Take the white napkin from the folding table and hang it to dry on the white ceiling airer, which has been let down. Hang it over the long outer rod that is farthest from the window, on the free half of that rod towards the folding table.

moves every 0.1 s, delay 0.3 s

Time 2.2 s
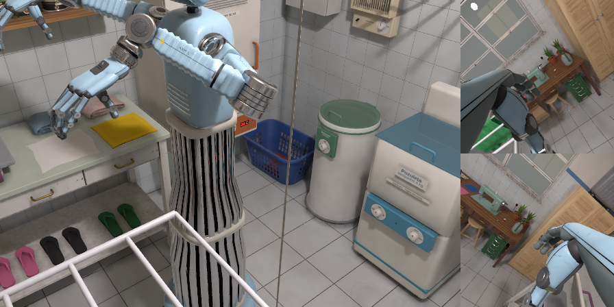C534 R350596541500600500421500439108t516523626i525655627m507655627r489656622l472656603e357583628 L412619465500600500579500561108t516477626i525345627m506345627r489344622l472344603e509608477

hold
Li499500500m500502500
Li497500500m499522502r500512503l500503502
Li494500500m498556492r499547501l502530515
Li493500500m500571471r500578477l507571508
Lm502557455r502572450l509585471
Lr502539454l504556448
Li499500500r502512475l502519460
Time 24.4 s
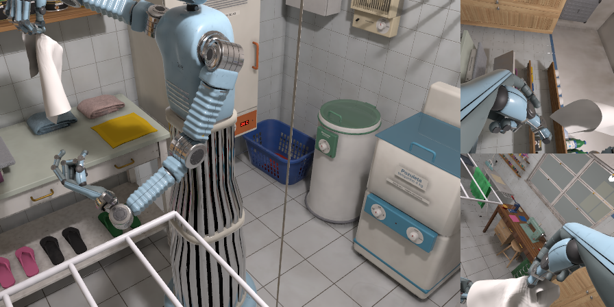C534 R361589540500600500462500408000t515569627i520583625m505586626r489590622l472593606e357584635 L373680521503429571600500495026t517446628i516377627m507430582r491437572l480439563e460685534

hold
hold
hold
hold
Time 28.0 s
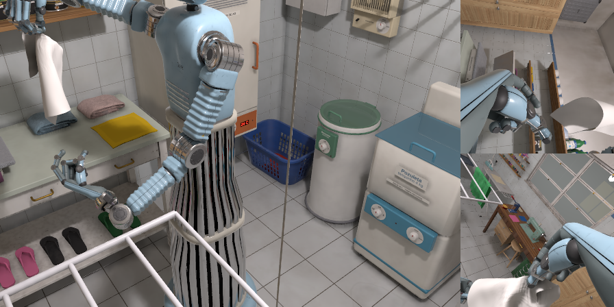C534 R361589540500600500462500408000t515569627i520583625m505586626r489590622l472593606e357584635 L373680521503429571600500495026t517446628i516377627m507430582r491437572l480439563e460685534

hold
hold
hold
hold
L493494505500502500500
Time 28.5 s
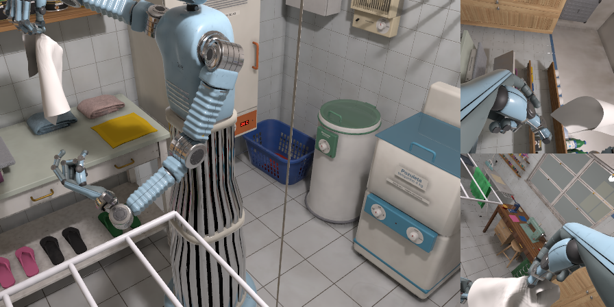C534 R361589540500600500462500408000t515569627i520583625m505586626r489590622l472593606e357584635 L373680521503429571600500495026t517446628i516377627m507430582r491437572l480439563e460685534

L483487511500505500500e489493495
L475481516500507501500e484489491
L471478518500507500500e479487492
L470475519499508500500e478485492
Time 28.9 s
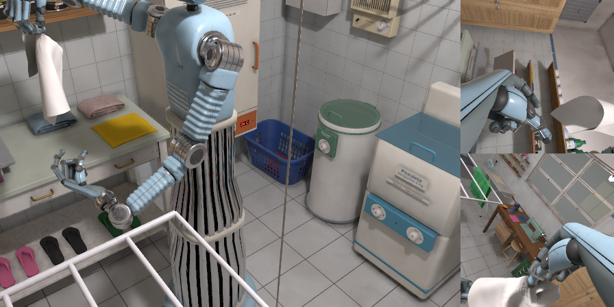C534 R361589540500600500462500408000t515569627i520583625m505586626r489590622l472593606e357584635 L372679521504429570600500494026t517446628i516377627m507430582r491437572l480439563e459684534

L473475520499508500500e478485494
L482478519500505500500e491494500
L492481518t500495499i500505500e505504505
L500483516e513510506
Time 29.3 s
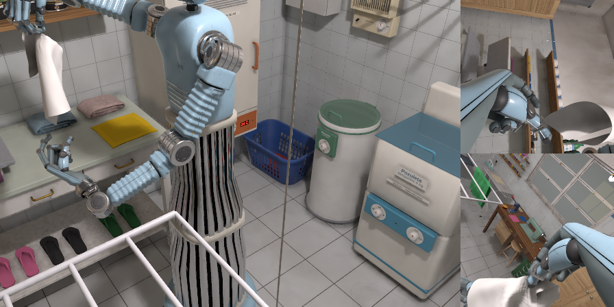C534 R361589540500600500462500408000t515569627i520583625m505586626r489590622l472593606e357584635 L360670529513429570598501483026t517446628i516377627m507430582r491437572l480439563e450678530

L504484515t499495499i500505500e515511505
L504487512500500499500t499498500m500501499r499500499l500500499
L503491508t499498500i500503500m500501496r499500497l500500497
L502496505500500500500t499499500i500501500m500501500r499500500l501500500
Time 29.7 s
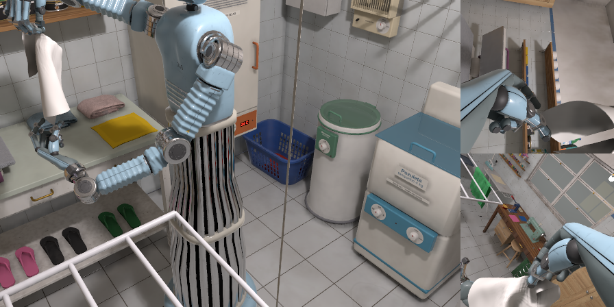C534 R361589540500600500462500408000t515569627i520583625m505586626r489590622l472593606e357584635 L355661537516430569598501478019t517441627i516381627m507430582r491437572l480439563e450678531

Lr500500501
Lt499500500i500499500
Lt499496499i500505500
hold
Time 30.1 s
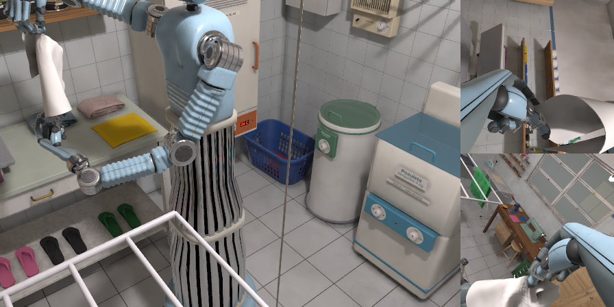C534 R361589540500600500462500408000t515569627i520583625m505586626r489590622l472593606e357584635 L356657541516429569598500478016t517439627i516384627m507430581r490437570l479439561e454681533

Lt499495499i500505500
Lt499495499i500505500
Lt499495501i500505500
Lt499495501i500505500
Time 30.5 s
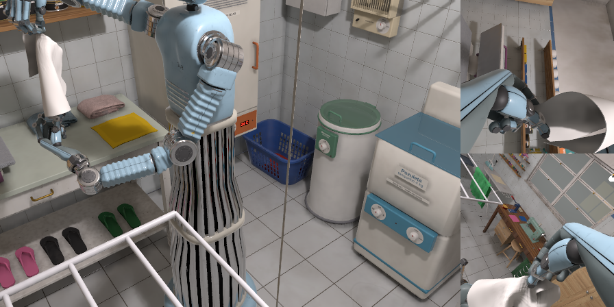C534 R361589540500600500462500408000t515569627i520583625m505586626r489590622l472593606e357584635 L356657541516429569598500478012t517437627i516387627m507430581r491437572l479439563e454681533

Lt499495499i500505500
Lt499495499i500505500
Li500505500
Li500505500
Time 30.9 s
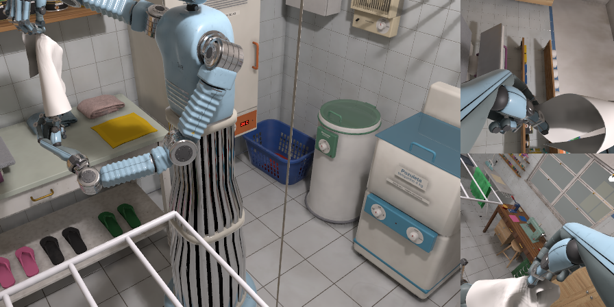C534 R361589540500600500462500408000t515569627i520583625m505586626r489590622l472593606e357584635 L356657541516429569598500478003t517431628i516392627m507431582r491437572l479439563e454681533

Li501505500
Lt498499500i500505500
Lt498494499i500505500
Lt498495500i500505500
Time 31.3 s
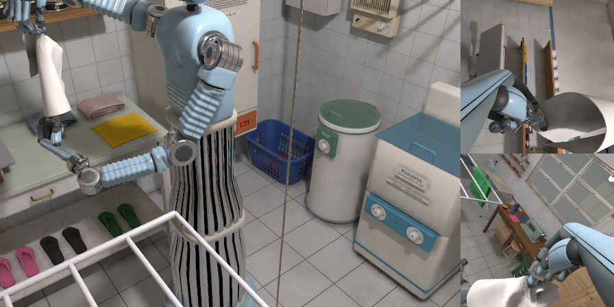C534 R361589540500600500462500408000t515569627i520583625m505586626r489590622l472593606e357584635 L356657541516429569598500478000t518426627i517396628m507432582r491437572l479439563e454681533

Lt498498500i501505500
Lt498502500i501506500
Lt498493498i500506500
Lt498493498i500506500
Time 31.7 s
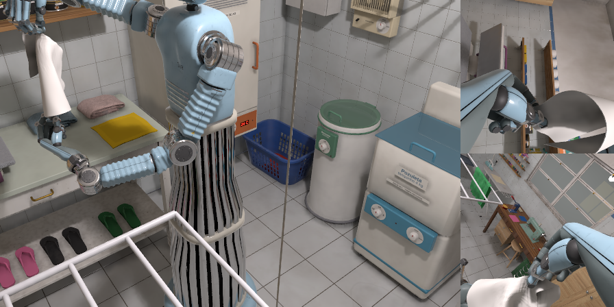C534 R361589540500600500462500408000t515569627i520583625m505586626r489590622l472593606e357584635 L356657541516429569598500478000t518422627i517399628m507431582r491437572l479439563e454681533

Li500506500
Li501506499
Lt499497499i501504498
Lt498495498i501507497m500501497r500500497l501500497
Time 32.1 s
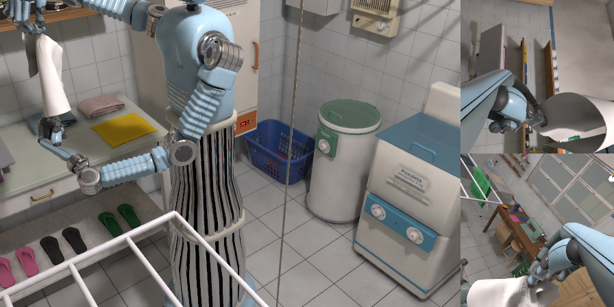C534 R361589540500600500462500408000t515569627i520583625m505586626r489590622l472593606e357584635 L356657541516429569598500478000t518420626i518404628m507430582r491437572l479439563e454681533

Lt499492497i502510496m500501496r500500496
L501499500r500500496l501500496
L506495496497499499500r500500496l501500496
L513489491493497499500m501501496r500500496e522506484
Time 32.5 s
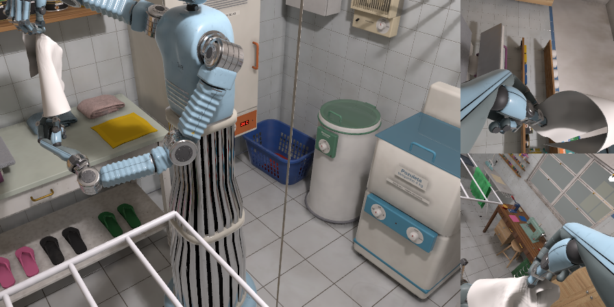C534 R361589540500600500462500408000t515569627i520583625m505586626r489590622l472593606e357584635 L356657541516429569598500478000t518420626i518404628m507430582r491437571l479439562e454681533

L521481486490495498500r500500496l501500497e535506473
L528476483487493497500r499500496l500500497e541504470
L531474482485493497500r499500496l500500497
L531473483485493497500r499500497l500500497
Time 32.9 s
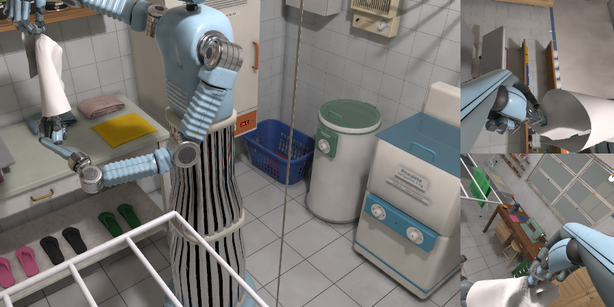C534 R361589540500600500462500408000t515569627i520583625m505586626r489590622l472593606e357584635 L358655540514432572598499479000t518419626i518404628m507430581r491438566l479439558e458683530

L531472483485493497500r500499497l500499497
L531472483485493497500
L531472483485493498500r500498498l500499498
L531473483486494498500r499498499
